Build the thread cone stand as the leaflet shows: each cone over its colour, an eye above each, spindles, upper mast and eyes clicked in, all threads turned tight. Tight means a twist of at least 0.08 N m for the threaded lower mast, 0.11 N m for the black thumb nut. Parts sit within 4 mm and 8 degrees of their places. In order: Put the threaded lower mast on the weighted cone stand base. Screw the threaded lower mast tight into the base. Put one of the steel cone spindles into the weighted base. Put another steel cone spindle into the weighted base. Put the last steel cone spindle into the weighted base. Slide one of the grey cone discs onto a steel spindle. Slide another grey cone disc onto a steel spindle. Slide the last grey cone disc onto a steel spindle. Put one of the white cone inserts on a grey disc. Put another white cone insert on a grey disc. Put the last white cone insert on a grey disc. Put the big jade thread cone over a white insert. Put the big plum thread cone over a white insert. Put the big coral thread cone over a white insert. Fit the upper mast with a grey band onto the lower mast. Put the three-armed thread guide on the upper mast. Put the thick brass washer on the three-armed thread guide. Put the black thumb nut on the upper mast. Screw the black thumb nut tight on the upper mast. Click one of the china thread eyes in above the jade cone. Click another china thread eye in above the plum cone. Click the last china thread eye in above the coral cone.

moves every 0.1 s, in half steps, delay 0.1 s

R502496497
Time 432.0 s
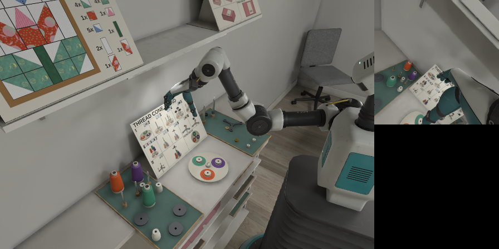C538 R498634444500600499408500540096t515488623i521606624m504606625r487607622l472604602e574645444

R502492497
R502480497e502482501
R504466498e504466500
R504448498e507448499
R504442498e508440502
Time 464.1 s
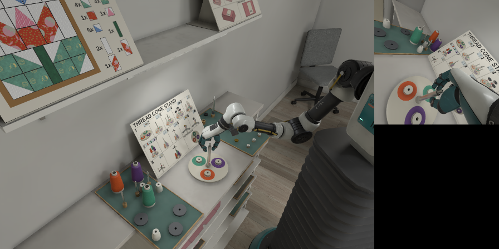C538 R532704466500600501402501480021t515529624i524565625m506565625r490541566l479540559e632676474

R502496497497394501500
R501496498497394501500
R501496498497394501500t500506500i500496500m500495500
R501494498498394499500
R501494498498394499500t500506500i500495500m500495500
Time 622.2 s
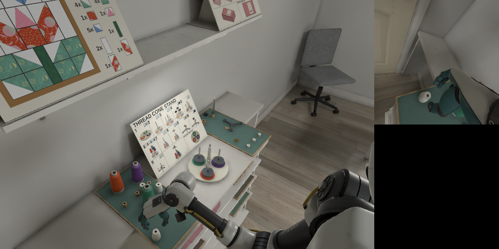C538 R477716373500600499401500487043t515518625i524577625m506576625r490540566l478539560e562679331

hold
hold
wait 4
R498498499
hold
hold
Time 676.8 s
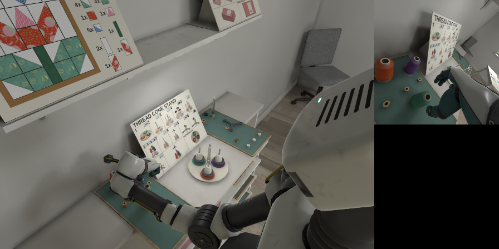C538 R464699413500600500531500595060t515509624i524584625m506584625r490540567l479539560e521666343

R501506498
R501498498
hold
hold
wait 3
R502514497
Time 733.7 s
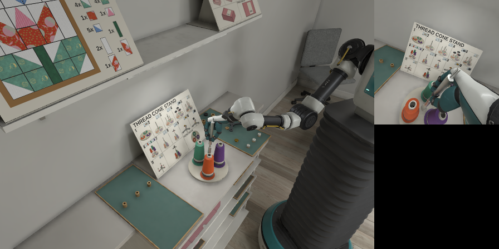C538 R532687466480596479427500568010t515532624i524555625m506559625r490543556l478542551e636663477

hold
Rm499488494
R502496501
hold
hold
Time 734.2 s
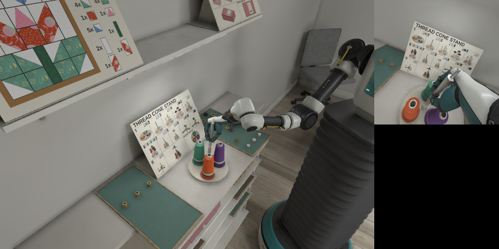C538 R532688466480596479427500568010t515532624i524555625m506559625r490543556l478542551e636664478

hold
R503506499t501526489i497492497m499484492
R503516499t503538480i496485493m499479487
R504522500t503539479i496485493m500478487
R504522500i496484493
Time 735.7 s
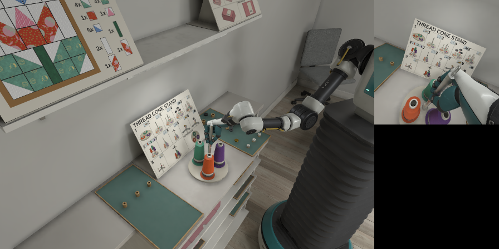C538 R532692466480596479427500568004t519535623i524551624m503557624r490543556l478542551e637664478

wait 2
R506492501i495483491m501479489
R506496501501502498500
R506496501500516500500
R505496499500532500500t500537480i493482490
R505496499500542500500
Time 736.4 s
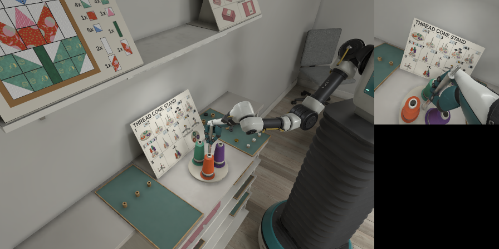C538 R532692466479596480431500573004t521535623i526550624m506558624r490543556l478542551e636663476

R505496499498544499500i494485492m498478488
R506496501498546499500
R506496501500544500500
R506496501500528500500t505537480m498475486
Rt504529487i496490494m498481490
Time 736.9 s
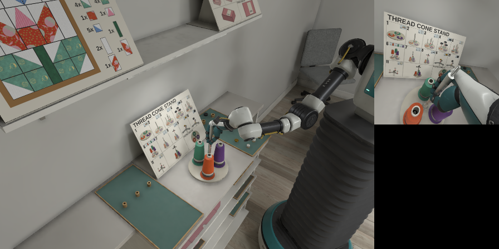C538 R532691466473596488461500592005t516535623i524549623m507560625r490543556l478542551e632657471

R507498504501504498500t502510497i498497498m500493497
R508498502t501499500i501501500m502501500
Rt501497500i501502500m504504501
Rt500495500i501503500m501504500
Rt499490500i500515500m501510499r500498503l501498502
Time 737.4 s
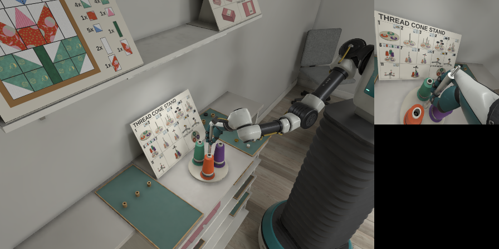C538 R532692466473596489463500593011t517532623i525553624m506563626r490543556l478542551e631657471

R504496500t498490501i500517500m501506500r500499503l501497503
Rt498494501i498516500m500503500r500498507l500498505
Rt499500500i498505500r500500504
Rt500502500i499499501r500500504l501500503
R504494500t500502500r500500502l501500502
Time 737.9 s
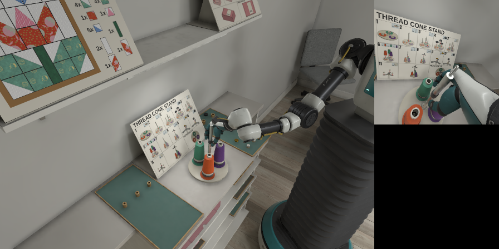C538 R532692467473596489463500593032t515523624i524571625m506569625r490541562l478539556e631657471

R514492503r500500502
R526488508i500499500r500500502l500500502
R537484512
R545484519i500499500r500499501
R540494530501500498500t500507499i499496499m500497499r500499500
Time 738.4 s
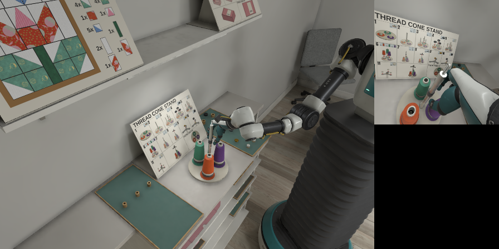C538 R537690468473596489463500593030t515524624i524569625m506569625r490541565l479539559e636661472

R535506543502502497500t500501500i500499500m500499500r500499501
R533516563503502495500t501509498i500495499m500495499r500500499l500500499
R541520578502504492500t500498500i500501500m500500501r500500501l501500500
R546524588503504490500
R550526595503504490500r500500501l500500501
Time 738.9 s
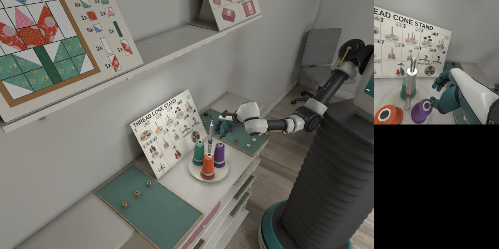C538 R546693483477597491465500594022t515529623i523566625m506566625r490540566l479539559e643670482

R550526598503504490500t500498501
R550524595503504490500
R550526595503504490500
R550528595505504491500
R550526598505504491500
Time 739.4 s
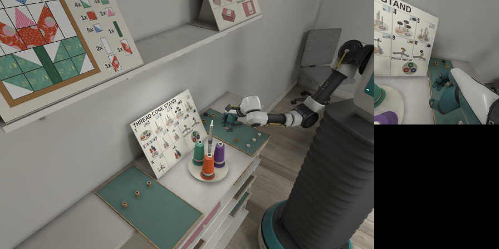C538 R558700507485599494468501595026t515526625i523567625m506567626r490540566l478539560e651677502

R550526598503504490500
R549526597503504490500
R549526597503504490500
R550526595503504490500
R550526595503504490500
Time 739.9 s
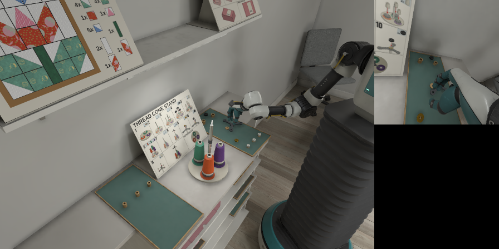C538 R571708531492600497471501596026t515526625i523567625m506567626r490540566l478539560e660676528

R547526591503504490500
R544526585502504492500
R536530571504502493500
R530534556503502495500
R517536530502502497500
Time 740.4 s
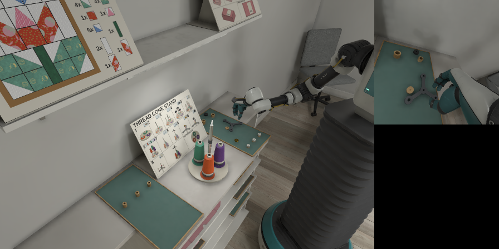C538 R581716552499600499473500596026t515526625i523567625m506567626r490540566l478539560e668668548

R506534513
R500522500
hold
hold
hold
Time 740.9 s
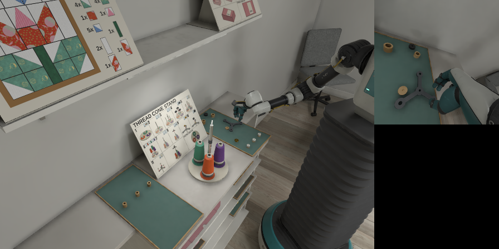C538 R583722555500600500474500597026t515526625i523567625m506567626r490540566l478539560e669669547

hold
hold
R499498497
hold
R499498497
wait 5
R498514499
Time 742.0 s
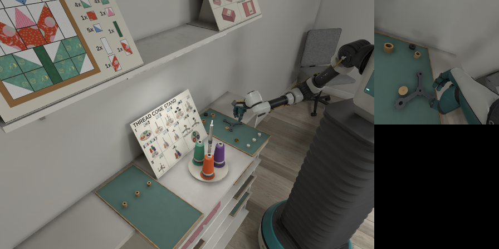C538 R583722555500600500474500597026t515526625i523567625m506567626r490540566l478539560e669669547

R497530498500498500500
R497540498
R497538498
R498530499
R501522498
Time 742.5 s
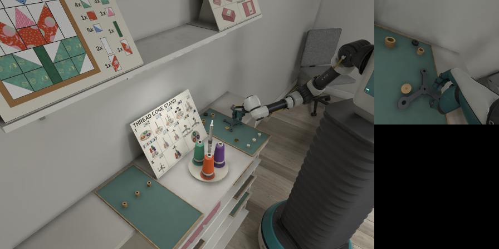C538 R582730555500600500474500596026t515526625i523567625m506567626r490540566l478539560e669672542

R501512498
hold
hold
Rt500506500i500496501m500494500
hold
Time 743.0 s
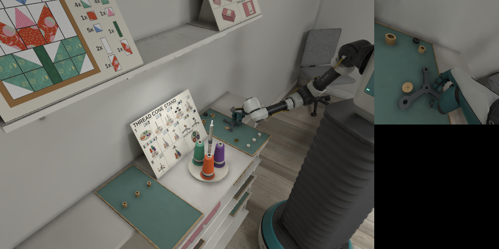C538 R582732556500600500474500596025t515526625i523567625m506567626r490540566l478539560e669672541

Rt500506500i500495500
Rt500507499i500493499m500494499
Rt501507499i500493499m500494499
Rt501508499i500495500m500495500
Ri500496500m500496500
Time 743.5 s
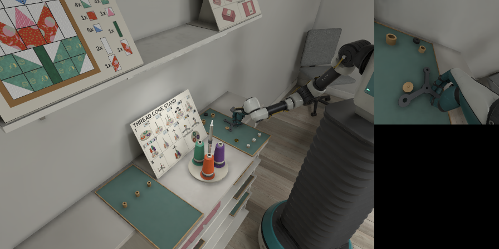C538 R582732555500600499473501596011t514531625i523558625m506557625r490540566l478539560e669672541

Rt501502499i500501500m500496500
Rt501505499i500499500m500499500
Rt501511497i499496499m500497498r500500498l501500499
Rt501516495i499493498m500496497r500500497l501500497
Rt502517494i499493497m500494496r500500497
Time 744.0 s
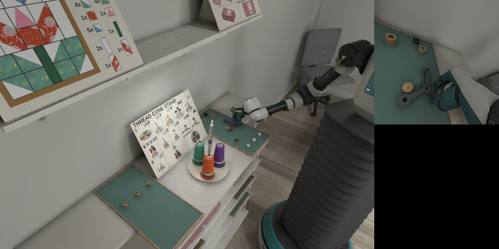C538 R582732555500600499473500596008t515533625i523556626m506555625r490540565l479539559e669672541

Rr500500497l501500497
Rt502515495m499493497r500500497l501501497
Rr500500497
Rr500500497l500500498
R501498498r500500497l500500498
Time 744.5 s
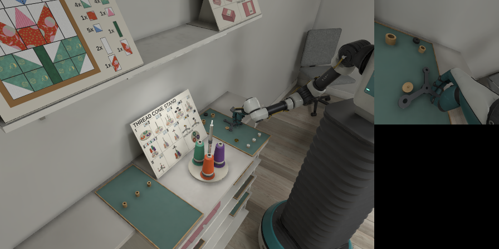C538 R582732555500600500474500596007t515534624i524556625m506555625r490540560l479540554e669672541

hold
R501484498
R501460498r500501498l500501499
R498430496
R494404490
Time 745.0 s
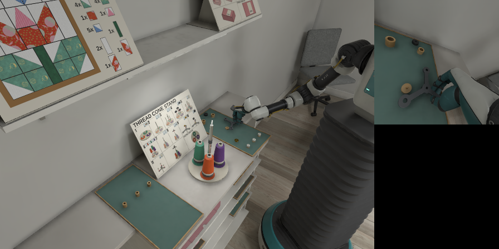C538 R582726555500600500474500596007t515534624i524556625m506555625r490541557l479540552e669670545

R485394473500498500500t501515496r499501499l500501499
R475394456501496498500
R462402437501496498500
R452412422r500502499
R448422413500496500500
